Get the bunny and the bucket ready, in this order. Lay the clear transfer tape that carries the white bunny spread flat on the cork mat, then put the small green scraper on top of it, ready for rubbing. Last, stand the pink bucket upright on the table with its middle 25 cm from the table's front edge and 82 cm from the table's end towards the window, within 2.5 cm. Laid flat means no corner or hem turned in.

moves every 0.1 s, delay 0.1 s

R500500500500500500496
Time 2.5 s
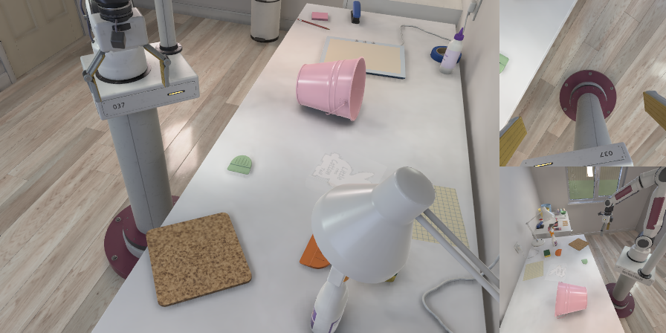C542 R432626446500600500410500456144

R506503500
R515507499500501500487
R529513499500503499500
R543519498499504498481
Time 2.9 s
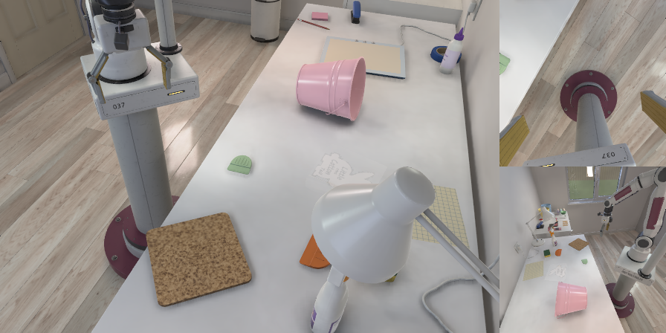C542 R434627446500600500410500457131

R556525497499505498500
R567530497499506498490
R574534497499507497500
R578535497499507497490
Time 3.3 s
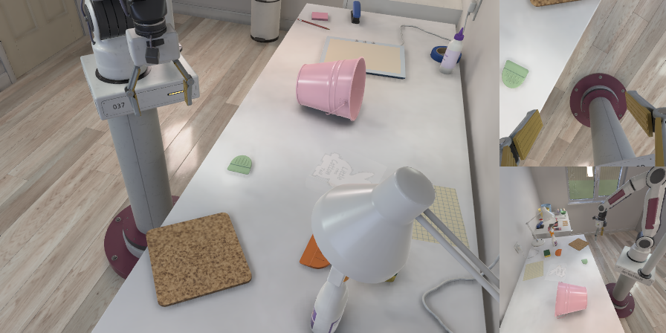C542 R451635445501600499408501462110

R579536497499507496500
R579536497499507496489
R579536497499507496500
R579536497499507496490
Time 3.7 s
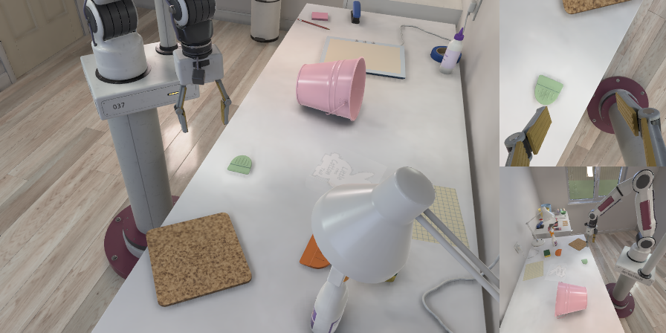C542 R475646444503600498405503469088

R580536497499507496500
R580536497499508496489
R580536496499508496500
R579536496499507496490
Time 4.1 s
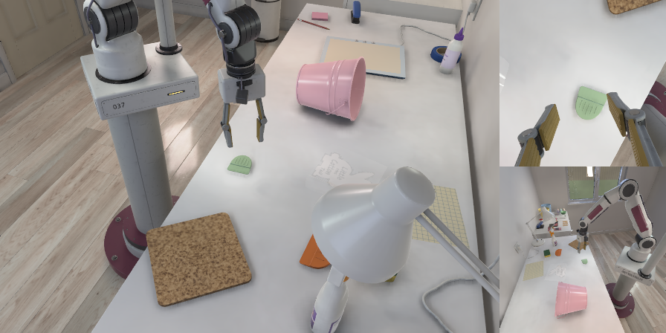C542 R500657444506600497403505476067

R579536496499507496500
R579536497499507496492
R575534497499507497500
R569531497499506497497
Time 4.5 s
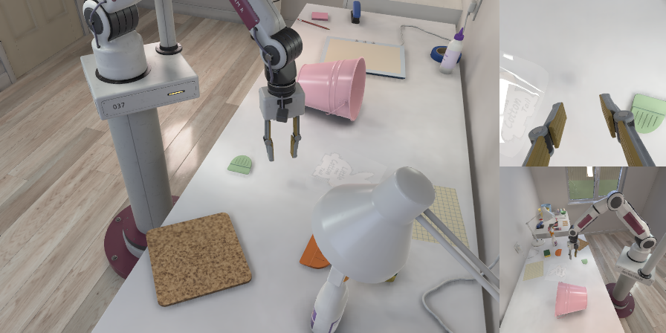C542 R524668443508600496402507484048

R557526497499505497500
R544520497499504497500
R529513498
hold
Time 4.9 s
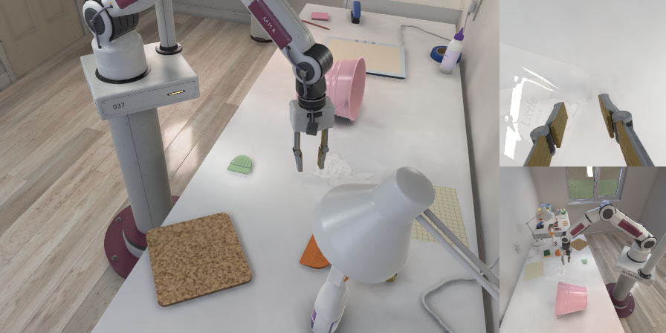C542 R541676443510599495401509489045

hold
hold
hold
hold
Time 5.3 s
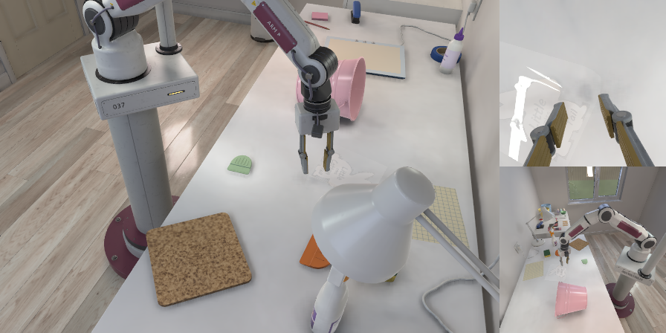C542 R544677442511599494401510490045

R500500500
R499503500500501500500
R499505501500502500500
R498507502500503500500
R499507502
R499507502500502500500
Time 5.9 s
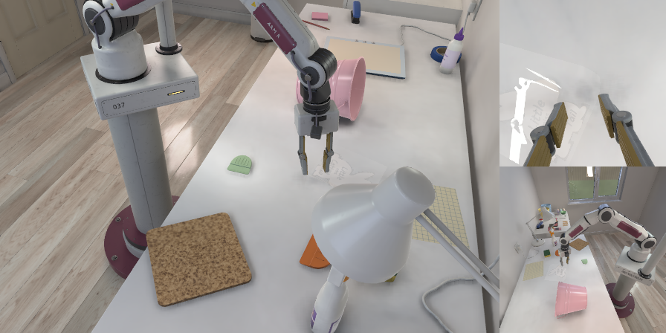C542 R544678443511599494401510491045

R499507501500502500500
R499508501
R499508501
R499508501500501500500
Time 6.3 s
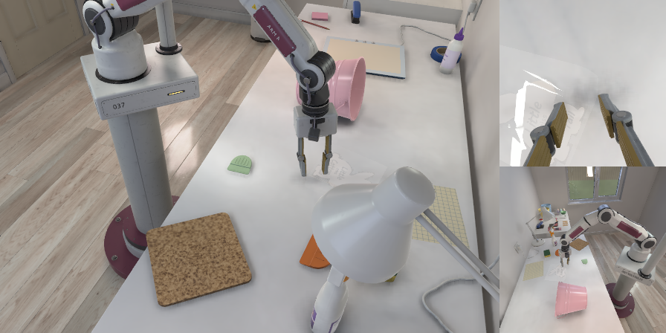C542 R543680443511599494401510494045

R500508501
R500508500
R500509500
R500508500
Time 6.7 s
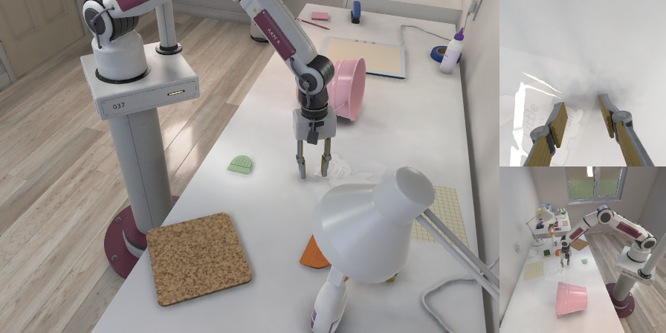C542 R543683443511599494401510494045

R500508500
R500500500
hold
hold
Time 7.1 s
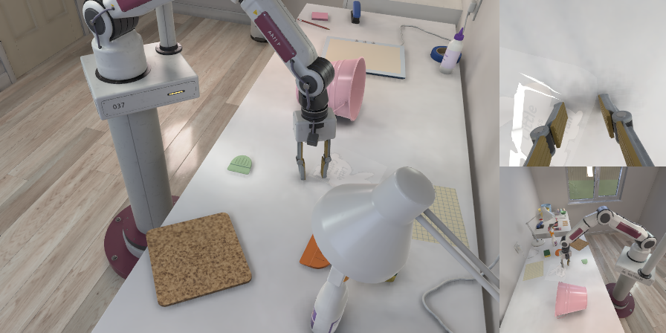C542 R543684443510599494401510495045

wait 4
R500499500
R502499500
R504499500
R505499500
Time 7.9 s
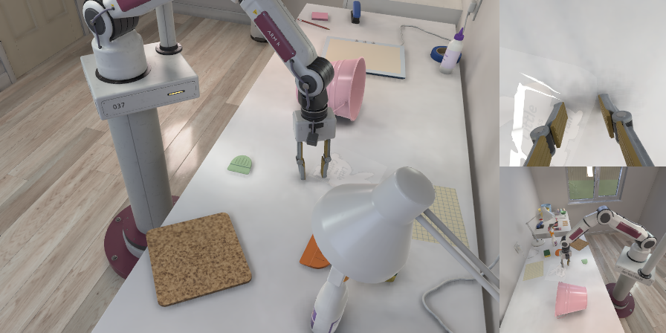C542 R543684443511599494401510495045

R506500500
R506500500
R506500500
R507501500500500502500
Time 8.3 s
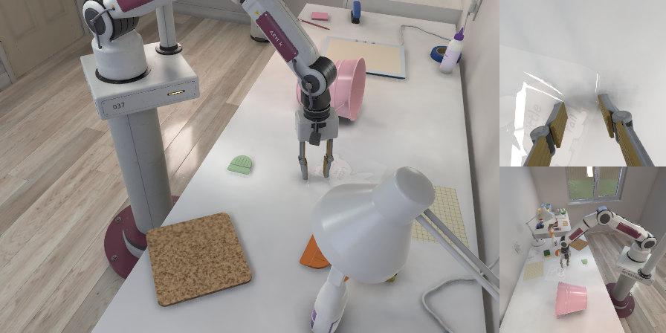C542 R545683443511599494401510495045

R507501500500500505500
R507503500500500508500
R506503500499500509460
R504503500499500507460
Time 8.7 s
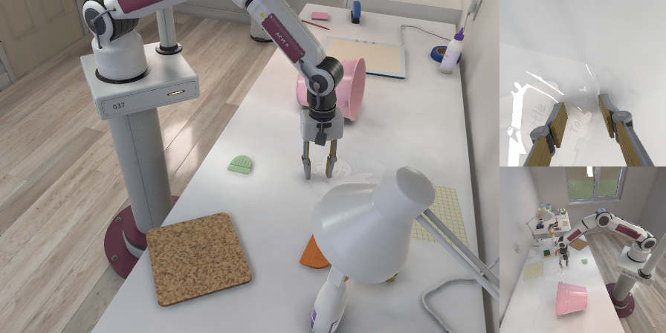C542 R547684443507600494400506495045

R502502500499500504460
R501502500500500501460
R501501500500499500475
hold
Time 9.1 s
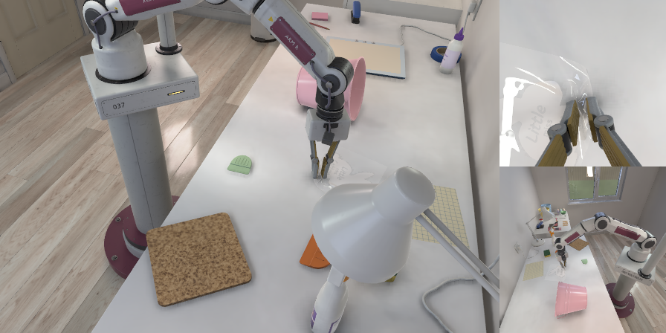C542 R548684444501600493400500495005

hold
hold
hold
hold
R498493499500501498500
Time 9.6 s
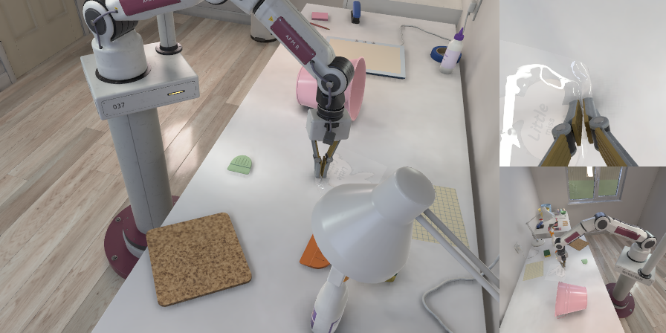C542 R548684444501600493400501494004

R499484499500501496500
R500473499500500493500
R500465498500500491500
R501457499500500490500
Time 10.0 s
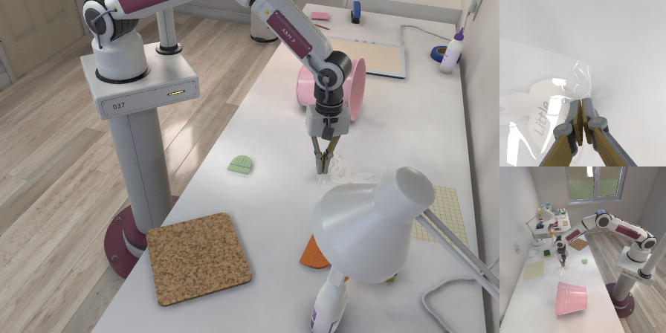C542 R549679444506600494400506494002

R502450499500500488500
R504444500501500487500
R506439499501500486500
R507436500501500485500
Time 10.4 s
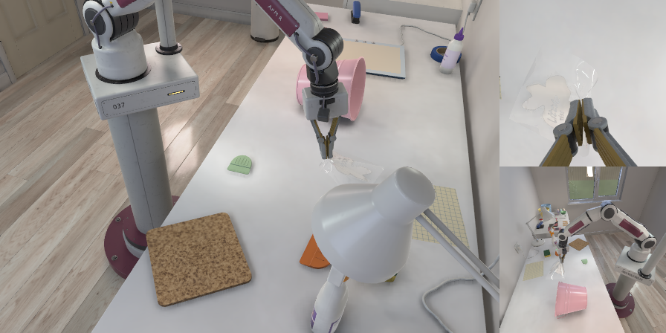C542 R550664444519598494402518494002

R507435500501500485500
R507437500501500485500
R506442500501500487500
R505452500500500489500
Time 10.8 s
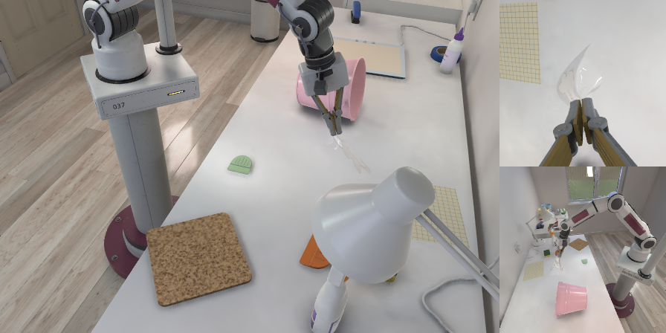C542 R552645444534594495406534495002

R504462500500500491500
R503476500
hold
hold
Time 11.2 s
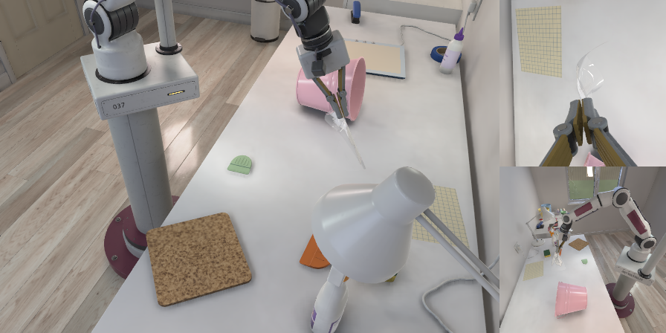C542 R553634444542591495409542495001

hold
hold
hold
hold
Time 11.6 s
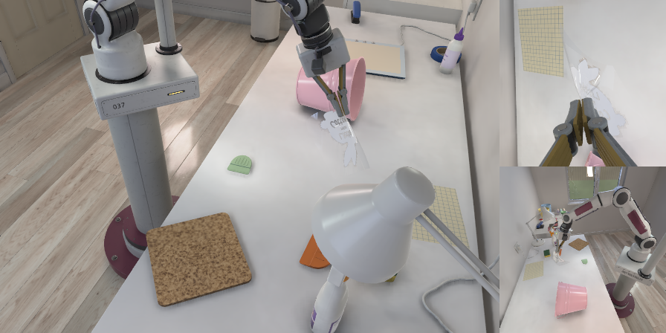C542 R553633444543590495410542495001

hold
hold
hold
hold
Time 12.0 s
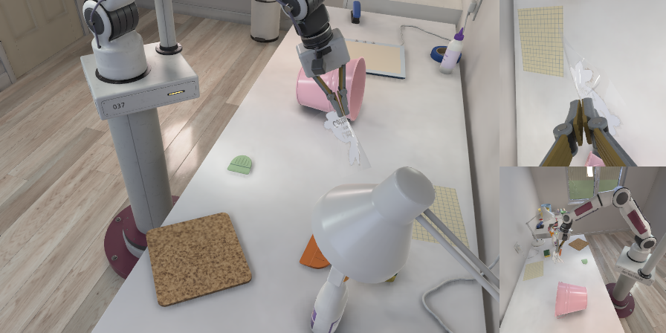C542 R553633444542590495410542495001

hold
hold
hold
hold
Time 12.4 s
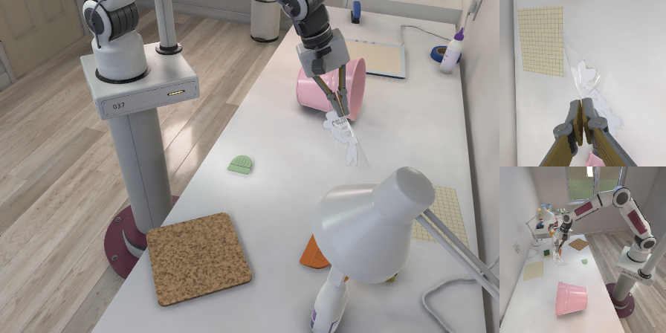C542 R553633444542590495409542495001

hold
hold
R495497492500503500500
R488493483500506500500
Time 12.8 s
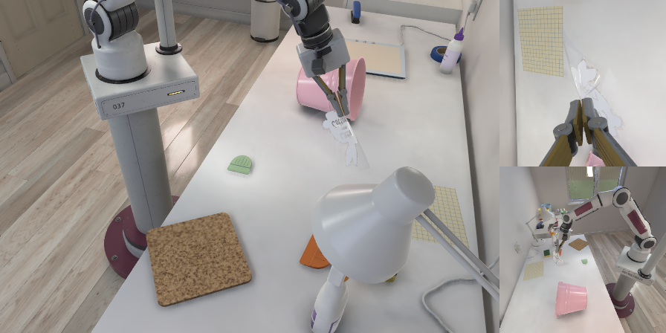C542 R553633444542590495409542495001

R479488468500511500500
R473484457500514500500
R468481448500517500500
R464480443500519500500
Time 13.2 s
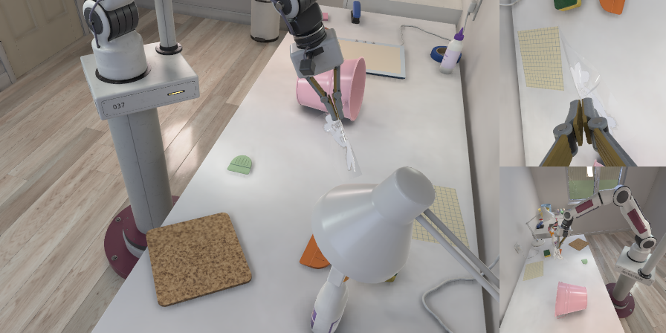C542 R547630434542590491410542505002

R461482440500520500500
R460483439499521500500
R460487438499521500500
R460491439499521500500
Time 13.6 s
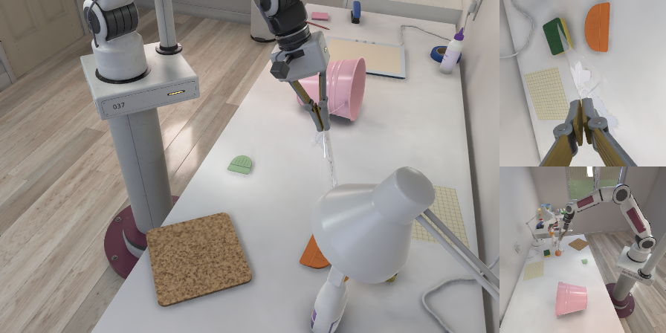C542 R536624416539590483413542524002

R460496440500520500500
R461500441500520501500
R461504442500519501500
R461507443499519501500
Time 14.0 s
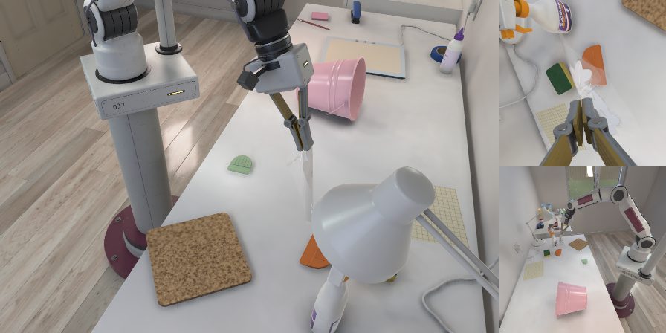C542 R524623397534591475420542542002

R461510443499519500500
R462511444499519500500
R463512447499518500500
R466513453499516500500
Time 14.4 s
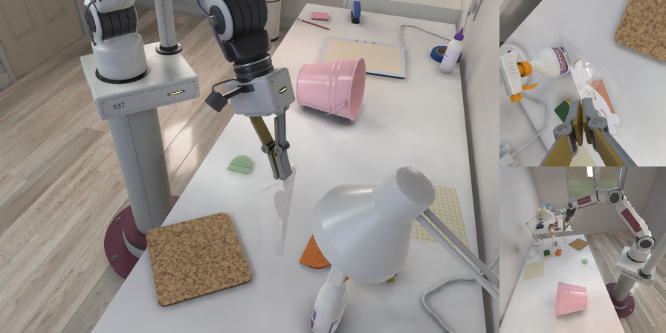C542 R512626379528591468430542557002

R471517468499512500500
R476521483
R477522498
R474519508500500500500
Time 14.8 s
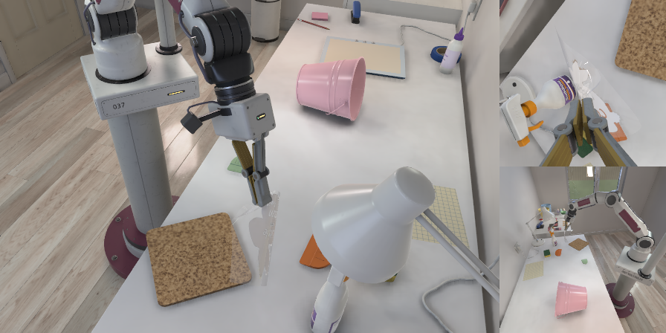C542 R504631369524590465437542565001

R471515515500498500500
R468513518501496500500
R465513520501496500500
R464514520501495500500
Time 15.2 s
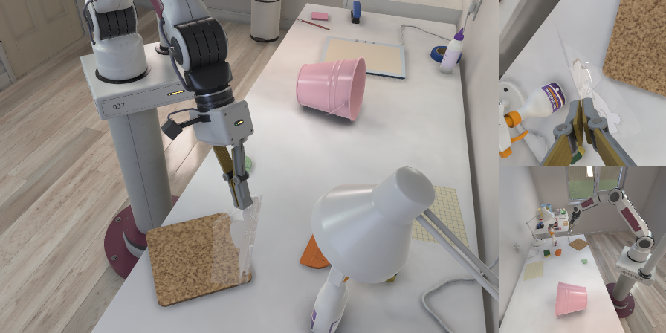C542 R495636373525590465436543564001

R462516520500496501500
R463518520500495501500
R463521519500496501500
R464524518500496500500
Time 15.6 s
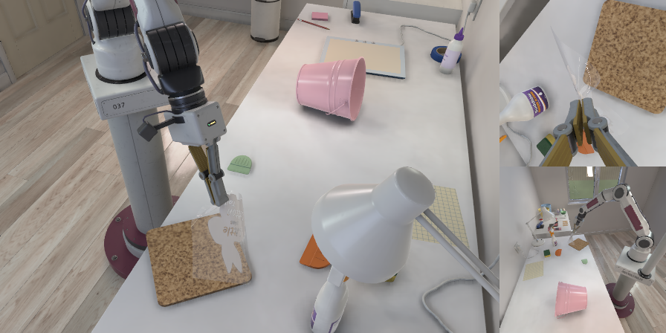C542 R483641379527590466433543560001

R466527516500496500500
R469530514500496500500
R471532512
R474534511501497500500
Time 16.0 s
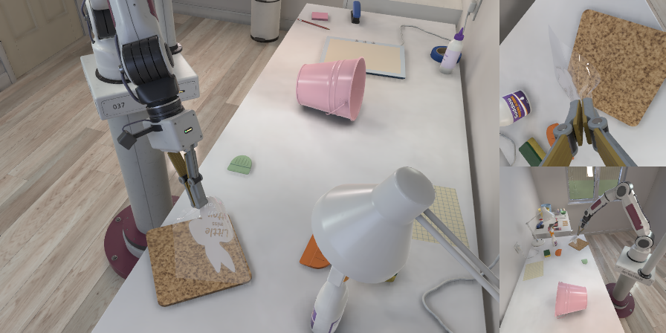C542 R473649384529590467430543557001

R476535509
R478536508500497500500
R480536507
R481536506500498501500
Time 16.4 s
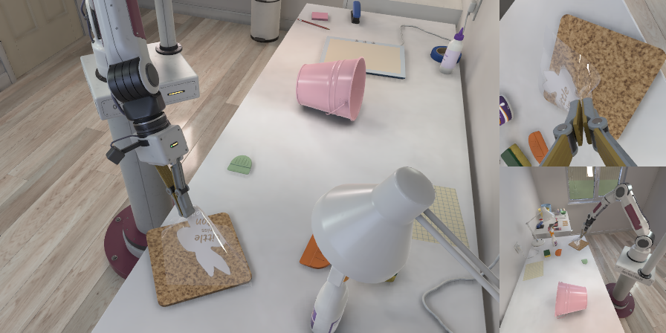C542 R465660387530590469429543555001

R482535505
R484534504500498501500
R486533504
R488530503
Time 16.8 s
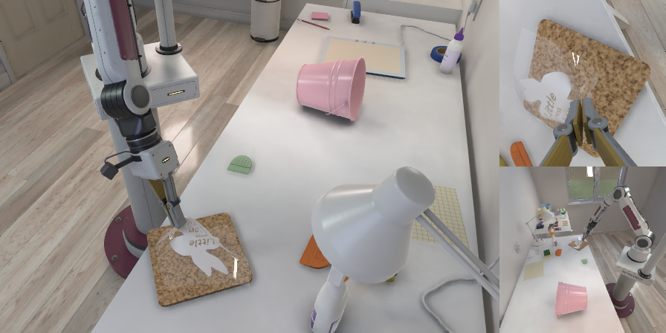C542 R460671388530590469427542554002

R490527502500499500500
R491523501
R494516501
hold
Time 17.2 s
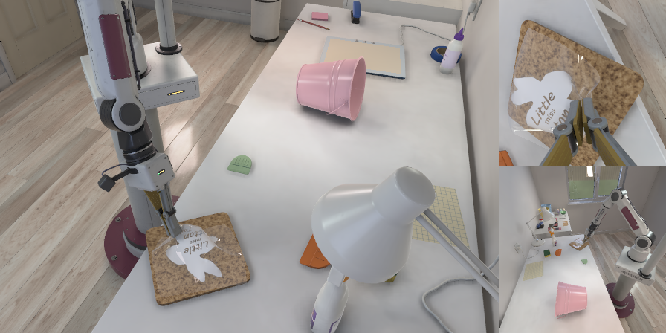C542 R457679389530590470427542553001

R499504501
hold
hold
hold
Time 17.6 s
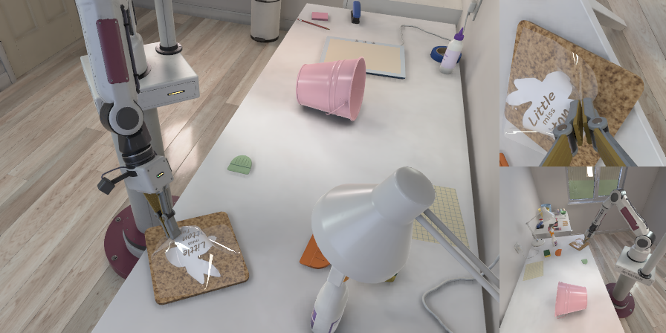C542 R456680389530590470427542553001

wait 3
R502494500499499501500
R504488500498499502500
R506482500496499503500
R507479499496498503500
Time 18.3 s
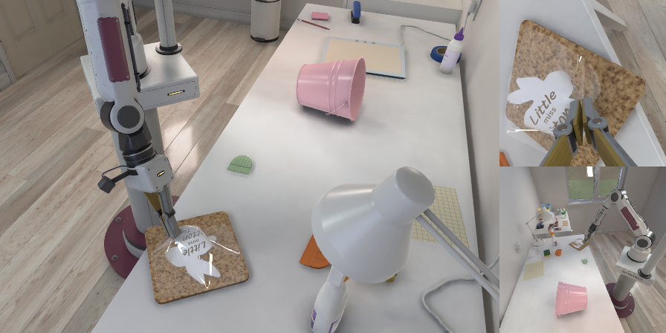C542 R457679389530590469426542552001

R509478498495498503500
R511477498495498504500
R515477498494498504500
R516477498494498504500
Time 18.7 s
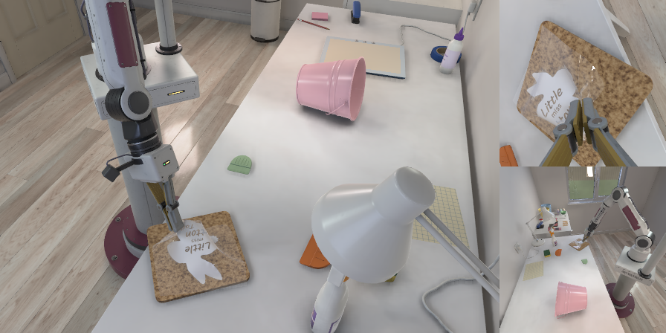C542 R459673388527590465424542549001

R516479499495498504500
R516481498495498504500
R515483498495498503500
R515484498495498503500
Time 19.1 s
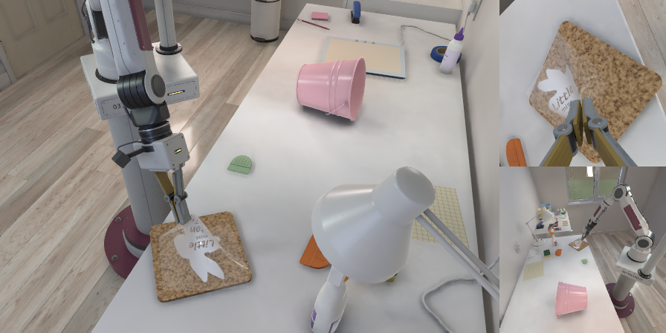C542 R464666388524589461421541545001

R513486497496499502500
R510490498497499502500
hold
hold
